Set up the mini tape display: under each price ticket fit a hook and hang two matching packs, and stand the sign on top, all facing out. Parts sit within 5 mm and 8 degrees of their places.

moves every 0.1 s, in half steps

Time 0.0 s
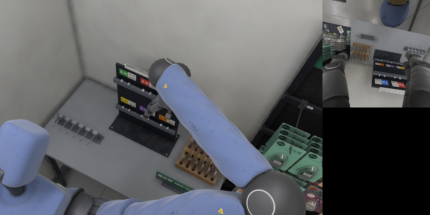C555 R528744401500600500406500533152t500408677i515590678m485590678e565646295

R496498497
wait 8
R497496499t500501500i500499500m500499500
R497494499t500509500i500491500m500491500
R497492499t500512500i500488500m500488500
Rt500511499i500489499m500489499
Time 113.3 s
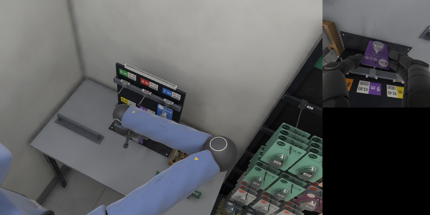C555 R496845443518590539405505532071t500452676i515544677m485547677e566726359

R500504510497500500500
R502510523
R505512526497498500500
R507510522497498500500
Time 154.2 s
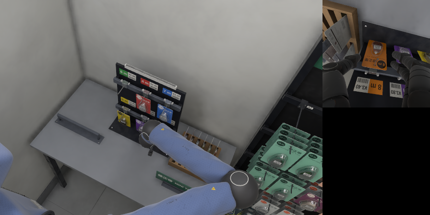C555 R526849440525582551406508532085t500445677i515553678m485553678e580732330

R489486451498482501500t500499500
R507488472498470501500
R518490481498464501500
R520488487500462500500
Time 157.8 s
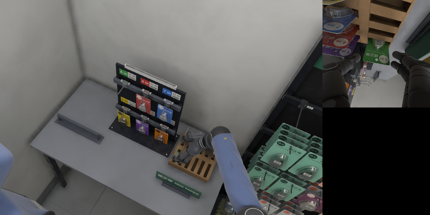C555 R554854427451584523468507406087t500445677i515553678m485554678e586735303

R497516500
R497508500
R499502498
R499500498
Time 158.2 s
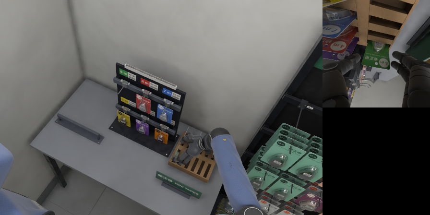C555 R554857427451584523467507406087t500445677i515553678m485554678e586736304

hold
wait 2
R498496497499500498500t500504500i500496500m500496500
Rt500505500i500495500m500495500
Rt500505500m500495500
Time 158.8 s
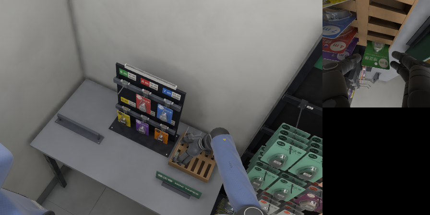C555 R554857426452585523467507406081t500447677i515551678m485551678e586736304

R499498498t500505499i500495499m500495499
Rt500501500i500499500m500499500
Rt500504500i500497500m500497500
R497496500t500503500
Rt500504500i500497500m500496500
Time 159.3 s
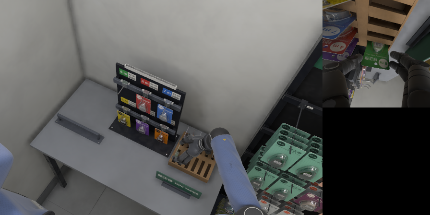C555 R554857426452585523467507406073t500452677i515546678m485548678e586736304

Rm500496500
Ri500498500
hold
R497494500m500496500
R497486500
R497474500
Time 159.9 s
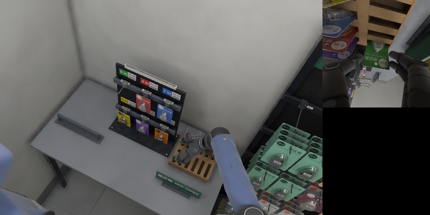C555 R554855426452585523467507406071t500452677i515544678m485548678e586736304

R497460500
R497446500
R496438498
R496436498500502500500e497476490
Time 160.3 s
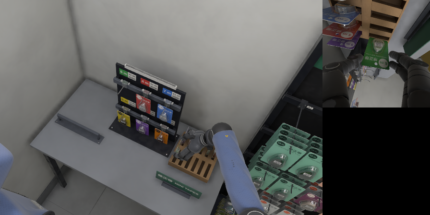C555 R554844426452585523467507406071t500452677i515544678m485548678e586732301

R489436498500510500500
R479442498500520500500
R472456496500528500500
R468464497501534502500
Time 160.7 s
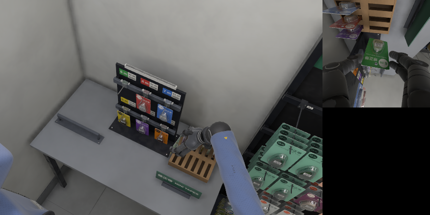C555 R550833426457585531451507413071t500452677i515544678m485548678e586730293

R464468499501536502500
R463470497501536502500
R456468498500534500500e501500467
R448464497500534500500
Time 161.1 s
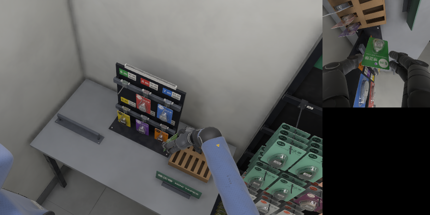C555 R542826426467584542429508430071t500452677i515544678m485548678e587731284

R436460501500536500500
R430460503501536502500
R425458503501536502500
R421456504500536500500e495470531
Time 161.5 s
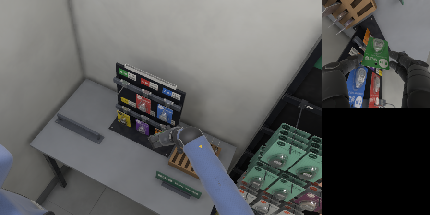C555 R527818427480584550412507453071t500452677i515544678m485548678e586729284

R414454509500534500500e493456550
R411454514500534500500
R410454517500536500500
R410454520500536500500
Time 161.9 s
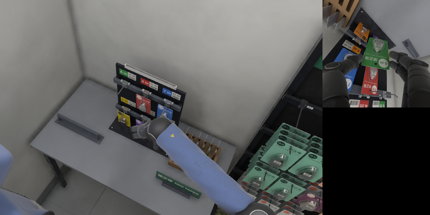C555 R508808431494584554403508478071t500452677i515544678m485548678e583717301

R414456522500534500500
R418460524500530500500
R423460527500530500500
R426462531499530498500
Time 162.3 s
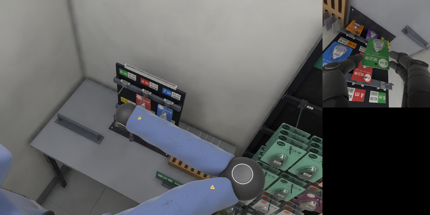C555 R491799436507584554400507502071t500452677i515544678m485548678e573701328

R428462534499528498500
R430464537500528500500e412428606
R433464540500528500500
R435464543502526499500e395424586
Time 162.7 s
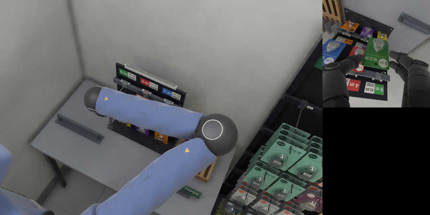C555 R476792445518584552403507522071t500452677i515544678m485548678e553684353

R440470547502526499500e383408570
R459480543502520499500e407432547
R483496535e462482526
R501506524500502500500e495508514
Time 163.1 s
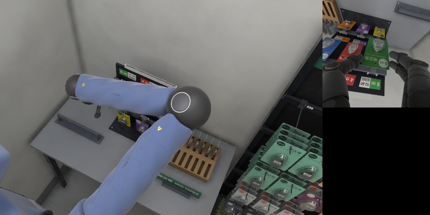C555 R469789454525583549406508534071t500452677i515544678m485548678e533670365

R506504515
R500500507
hold
hold
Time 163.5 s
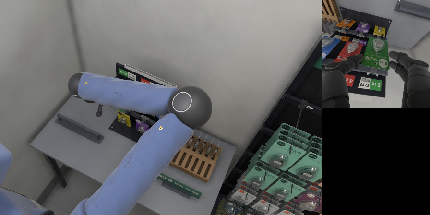C555 R470790456524583549406508534071t500452677i515544678m485548678e533671366

hold
hold
R498500501
R497502510500498503500
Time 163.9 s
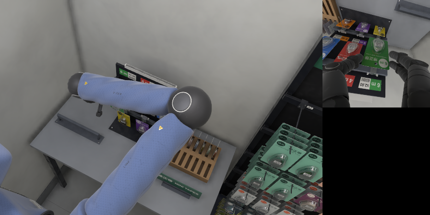C555 R470790456524583550406507533071t500452677i515544678m485548678e533671366

R499506518
R503508520
R506506521
R504506519500498500500
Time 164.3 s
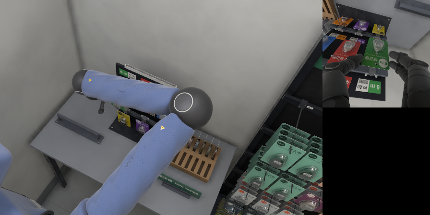C555 R471793461523584549406506533071t500452677i515544678m485548678e534674367

R506508518
R510506520
R510502523
R510498527e505508504
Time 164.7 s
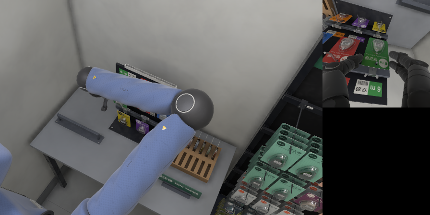C555 R474794465522584549405506532071t500452677i515544678m485548678e536677369

R512496529e504508502
R509496526e507512502
R510498523m500497500e507512502
R505496514t500501500m500499500e507508502
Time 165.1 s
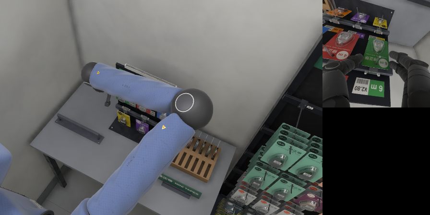C555 R477794472522584549405506532071t500452677i515544678m485548678e536678369

Rt500499500i500501500m500501500
Rt500498500i500503500m500502500
Rt500496500i500504500m500503500
Rt500495500i500505500m500505500
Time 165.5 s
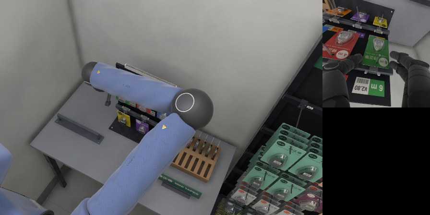C555 R477794472522584550405506532077t500449677i515547678m485550678e536678369

Ri500505500m500503500
Rt500497500i500505500m500502500
hold
hold
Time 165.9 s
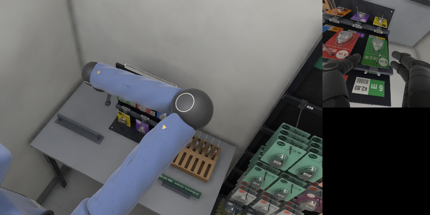C555 R477794472522584550405506532084t500446677i515552678m485552678e536678369

hold
Ri500501500
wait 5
R494498499
hold
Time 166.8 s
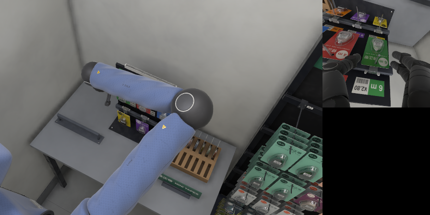C555 R477794472522584550405506532084t500446677i515553678m485553678e536678370

hold
hold
R491494484
R482492466
